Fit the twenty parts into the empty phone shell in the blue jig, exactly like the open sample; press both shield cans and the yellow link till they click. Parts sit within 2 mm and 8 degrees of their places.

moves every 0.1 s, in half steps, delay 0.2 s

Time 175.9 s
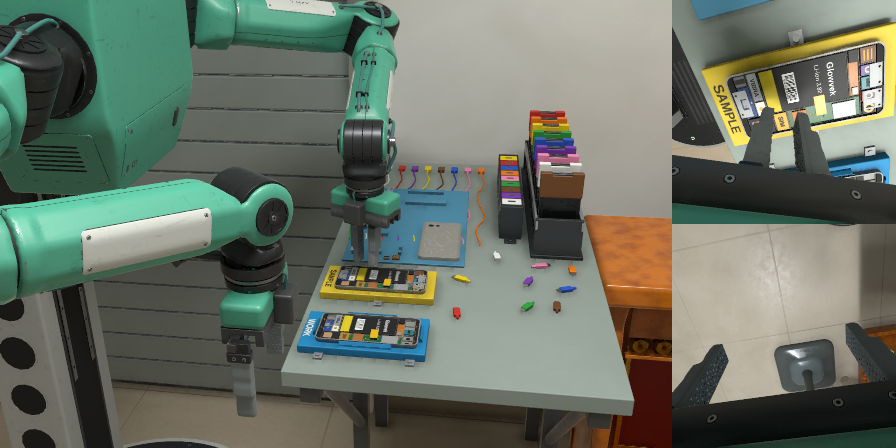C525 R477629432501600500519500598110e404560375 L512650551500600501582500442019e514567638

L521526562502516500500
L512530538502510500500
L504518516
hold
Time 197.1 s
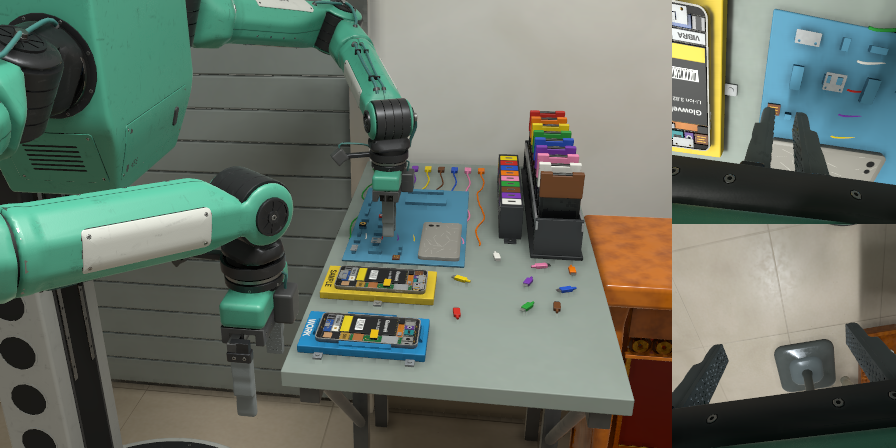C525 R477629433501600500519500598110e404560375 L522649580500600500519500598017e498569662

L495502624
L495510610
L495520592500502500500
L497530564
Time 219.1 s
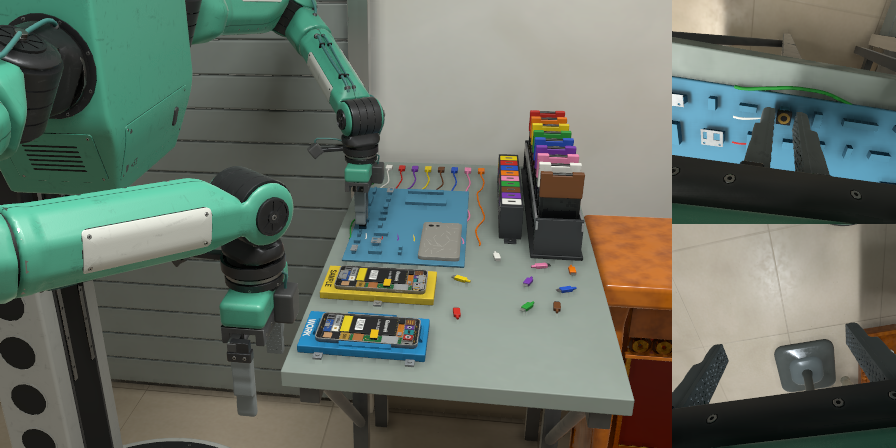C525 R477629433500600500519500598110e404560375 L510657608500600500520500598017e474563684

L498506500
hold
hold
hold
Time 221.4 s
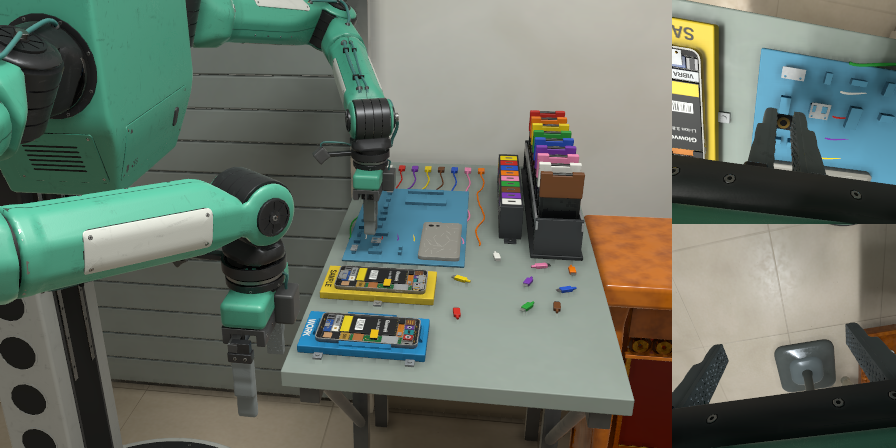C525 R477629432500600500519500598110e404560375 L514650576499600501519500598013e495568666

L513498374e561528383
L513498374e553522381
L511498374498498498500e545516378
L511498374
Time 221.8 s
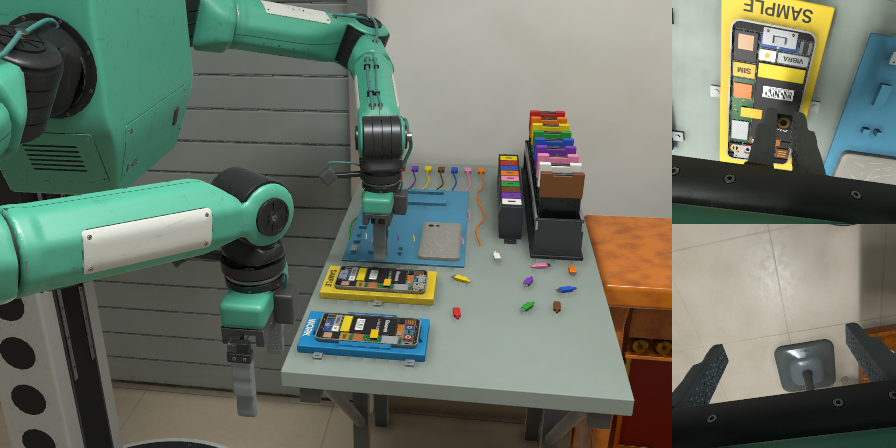C525 R477629432500600500519500598110e404560375 L517650549499600501519499598013e511574642

L511498374
L513500376
L513502380500500500500e509512378
L511508392e503508388
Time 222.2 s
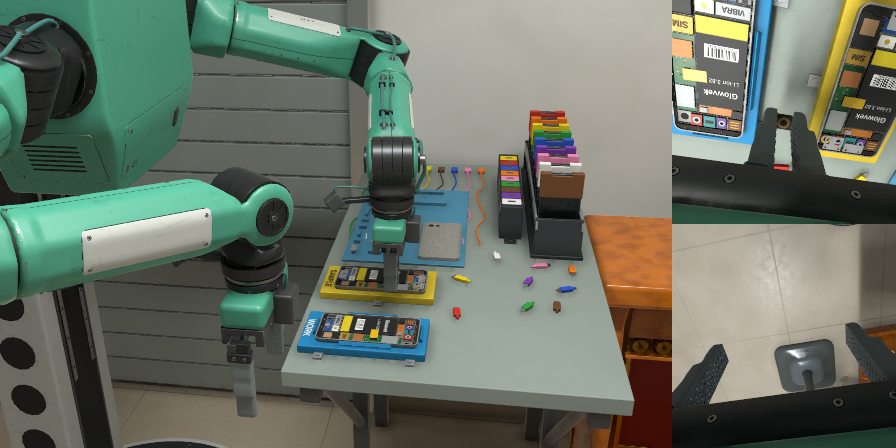C525 R477629432500600500519500598110e404560375 L520650521500600500518500598013e519578615

L509514410e495512406
L507524440e491516436
L504530466e490516462
L502522490
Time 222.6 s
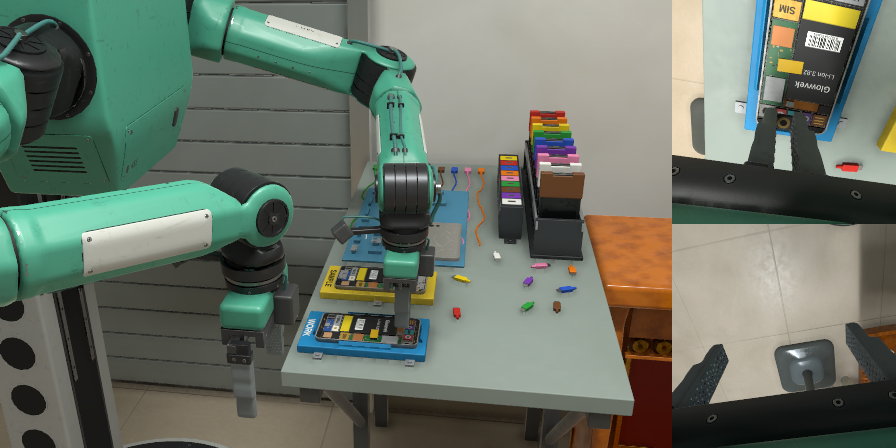C525 R477629432501600500519500598110e404560375 L523652499499600501518499598013e519580592

hold
L500498502
L498498502
hold
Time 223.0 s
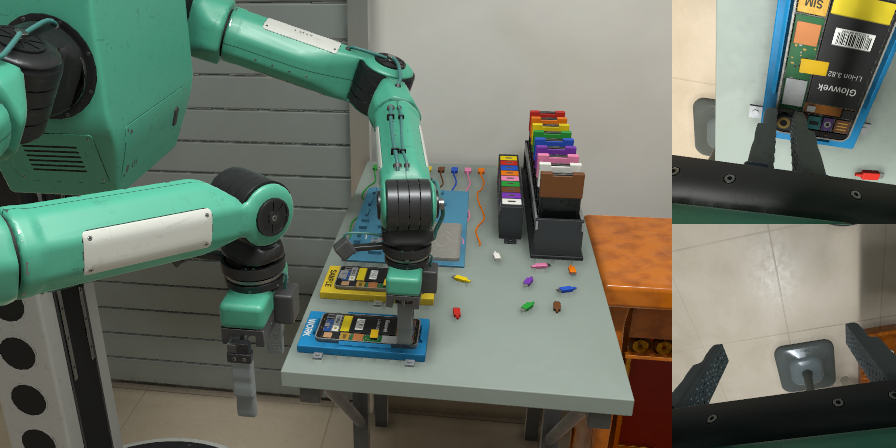C525 R477629432501600500519500598110e404560375 L523656496499600501518499598013e518582587

hold
L498498504
L498498506
hold
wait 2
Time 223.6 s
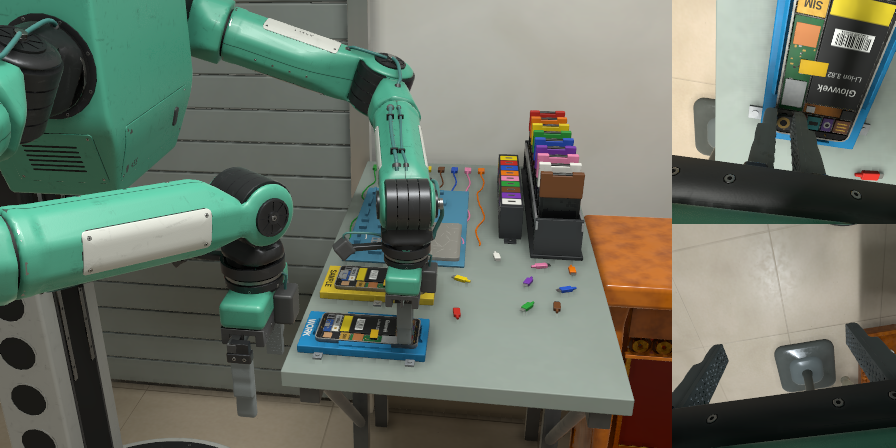C525 R477629432501600500519500598110e404560375 L523656496500600501518500598013e518582587

L500500500
hold
L500504502
L498506502
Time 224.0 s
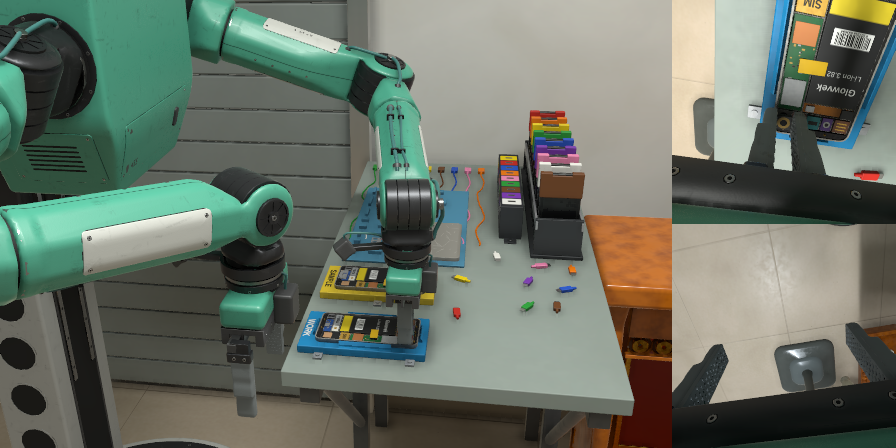C525 R477629432501600500519500598110e404560375 L523656496500600501518500598013e518582587

hold
hold
hold
L498498502500500500504
hold
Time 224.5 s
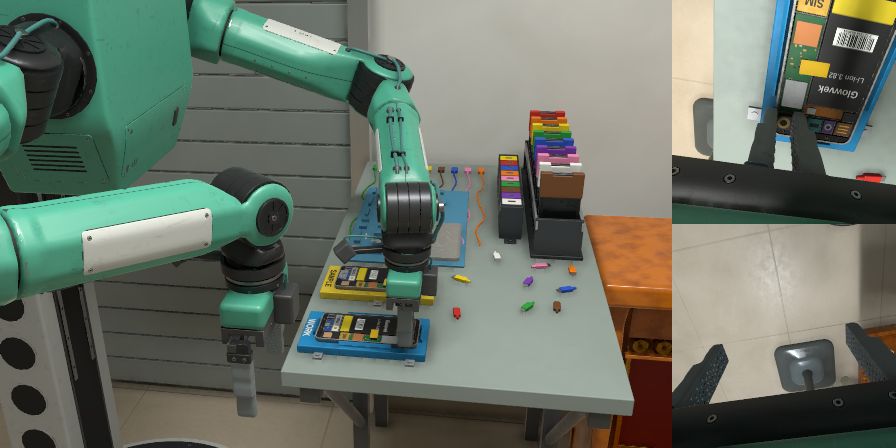C525 R477629432501600500519500598110e404560375 L523657496500600501518500598013e518583587

hold
hold
L500492502
L500480502
L498476504
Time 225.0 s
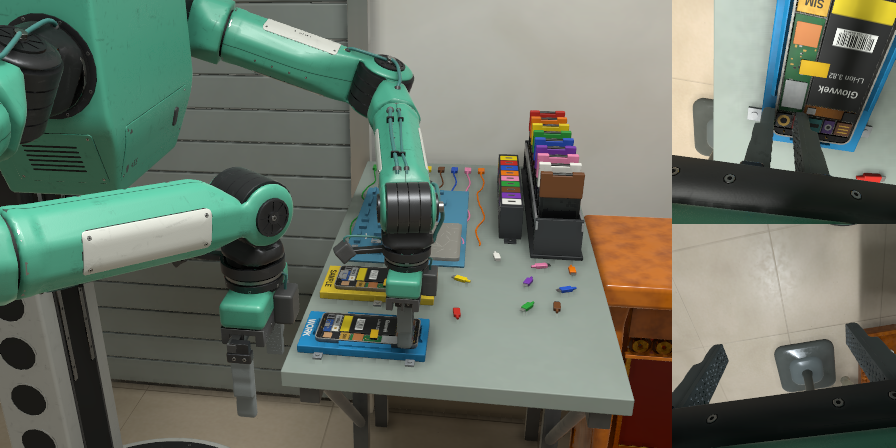C525 R477629432501600500519500598110e404560375 L523657496500600501518499598017e518583587

hold
hold
L500498500
hold
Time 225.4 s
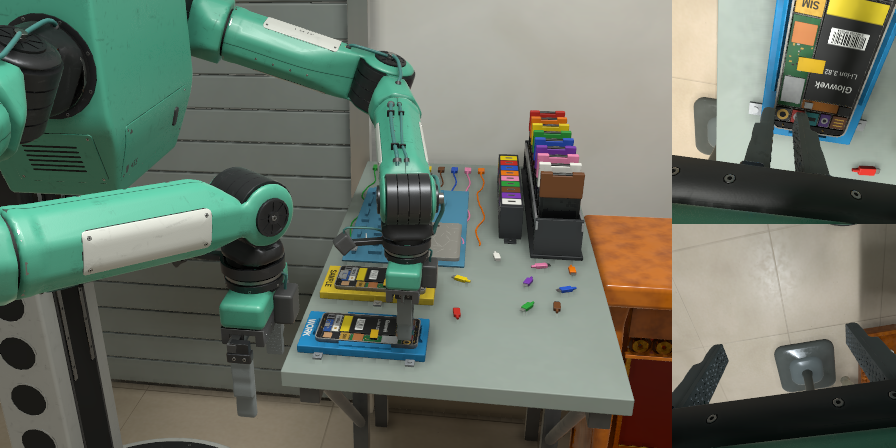C525 R477629432501600500519500598110e404560375 L523654497500600501518500598017e519582587

L498492514500502500500
L500482536500508500500
L501476566498518500500
L503480598498528500500e509476592
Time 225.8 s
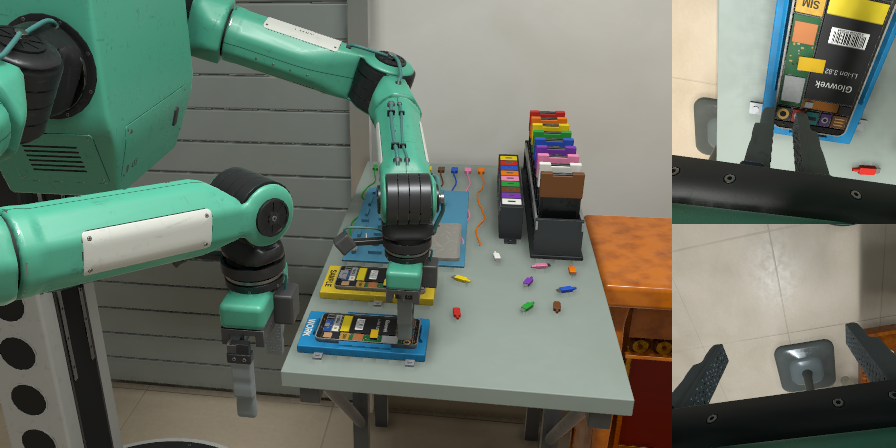C525 R477629432501600500519500598110e404560375 L523654497499600501519499598017e519581588

L503488622500534500500e503474612
L503492632500536500500e495474618
L503496634500536500500
L503498634500536500500
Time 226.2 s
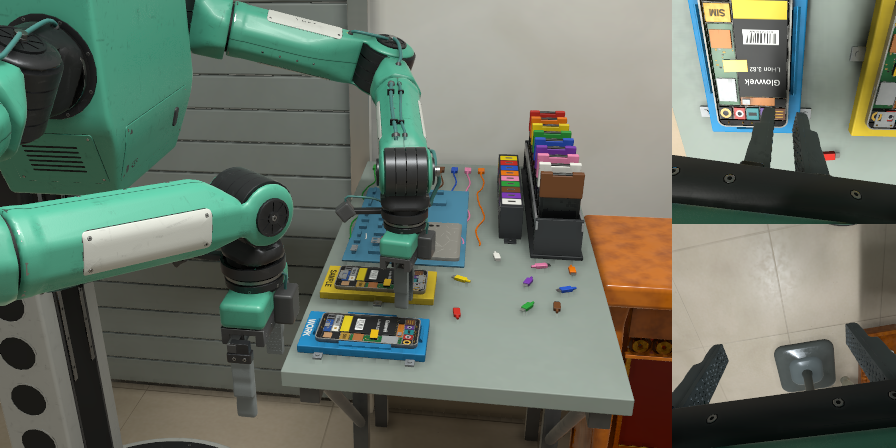C525 R477629432501600500519500598110e404560375 L524650516500600500537500593017e520577607

L503500634502538500500
L503500634502538500500
L503498634500536500500e451472612
L503498634500536500500e445466607
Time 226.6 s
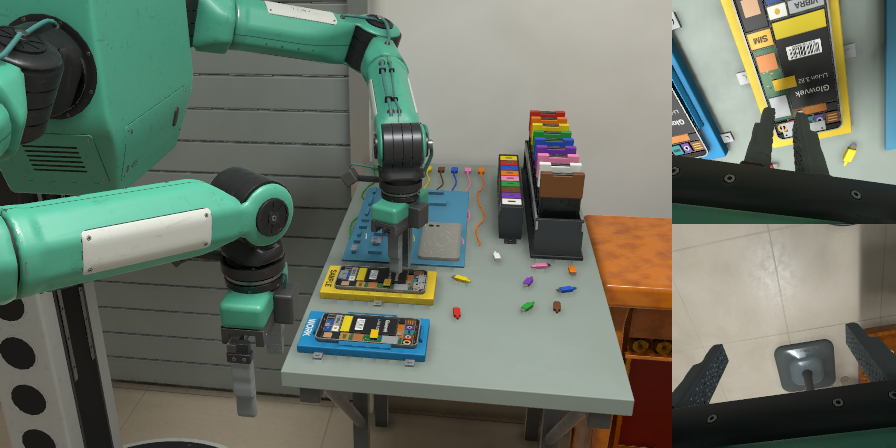C525 R477629432501600500519500598110e404560375 L525650544500600500561500580017e515572634

L503500634502538500500e437470603
L503500634502538500500e431472595
L503500634500538500500e423472591
L503498634500538500500
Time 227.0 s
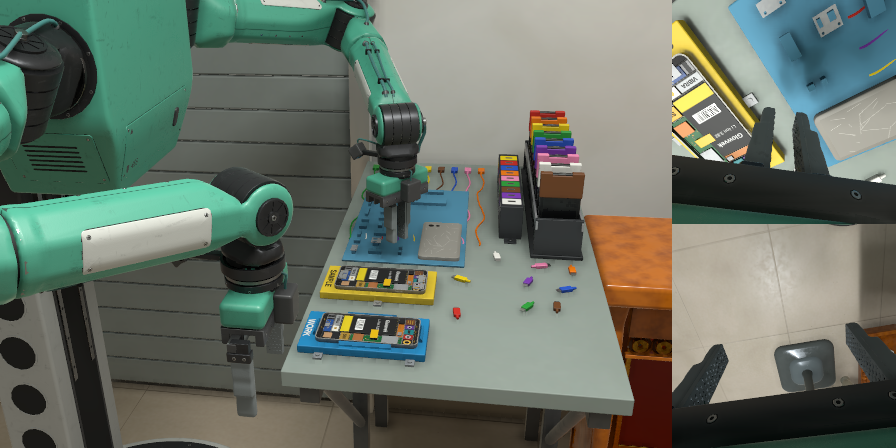C525 R477629432501600500519500598110e404560375 L525649573500600500580500560017e503566658

L505498632500538500500
L505498632502538500500
L503498632502538500500
L503498634502538500500
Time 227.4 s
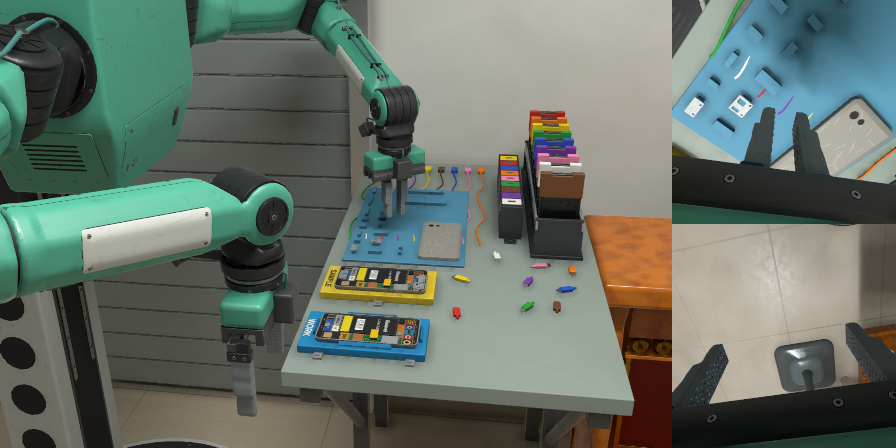C525 R477629433501600500519500598110e404560375 L526650601500600499593500536017e485560677

L505500634500536500500
L503502632500538500500
L503506622502536500500
L501516606502530500500
